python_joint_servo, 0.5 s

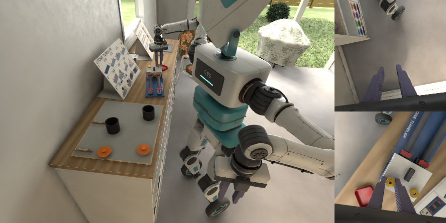R joints 67 135 -82 104 -76 78 -118, 108 -642 103, 0 0 -100, 100 -3 0, 23. L joints 98 88 -79 115 -81 107 -96, 340 429 178, 0 0 -100, -82 58 0, 32. Torso joints 371. Base. Camera 640 590 750, -34 -69 -64, -90 43 2
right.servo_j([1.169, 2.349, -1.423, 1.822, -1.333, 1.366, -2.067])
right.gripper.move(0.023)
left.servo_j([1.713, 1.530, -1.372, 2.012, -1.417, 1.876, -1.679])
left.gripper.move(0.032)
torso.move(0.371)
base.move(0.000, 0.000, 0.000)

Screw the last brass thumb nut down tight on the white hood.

right.servo_j([1.159, 2.345, -1.443, 1.823, -1.334, 1.337, -1.972])
right.gripper.move(0.000)
